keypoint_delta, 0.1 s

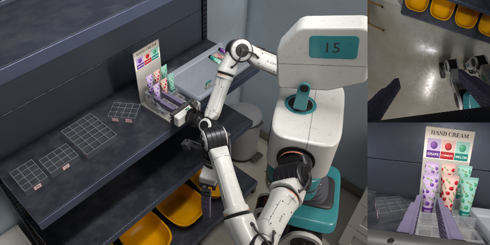R -140 992 1163, -73 0 68, 68 4 73, 31. L 49 973 665, 0 100 0, 33 0 94, 128. Base. Camera 2079, -3 70 71, 100 4 0

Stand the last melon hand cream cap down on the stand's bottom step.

R520495494499503499499504499 L500500500 B500500500
